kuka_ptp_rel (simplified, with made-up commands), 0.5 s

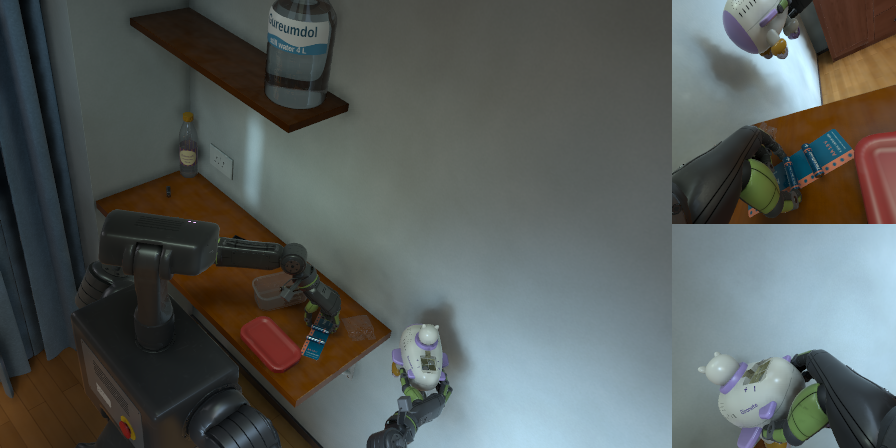R joints 4 53 -17 116 -6 -24 145, 543 -261 148, 67 73 -12, 74 -68 -3, 73, tips 15 3 125, 21 92 126, 4 90 125, -12 85 121, -28 104 102. L joints 62 30 -68 83 74 -57 -16, 546 61 18, 0 1 -100, -50 87 1, 30, tips 15 -15 124, 15 -76 125, 7 -43 69, -10 -41 61, -21 -40 55. Torso joints 399. Base. Camera -328 -639 1271, 61 49 -62, 71 -69 14

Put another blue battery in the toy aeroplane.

R: GRIP(58.4)
L: PTP_REL {A1 -0.05, A2 0.04, A3 -0.01, A4 0.10, A5 -0.05, A6 0.03, A7 0.06}
L: GRIP(39.0)
L: SET_thumb({thumb_x -0.2, thumb_y 11.9, thumb_z 1.0})
L: SET_index({index_x -0.4, index_y -13.2, index_z 0.6})
L: SET_ring({ring_x 0.3, ring_y 0.4, ring_z 1.5})
L: SET_little({little_x -0.2, little_y 0.0, little_z 1.0})
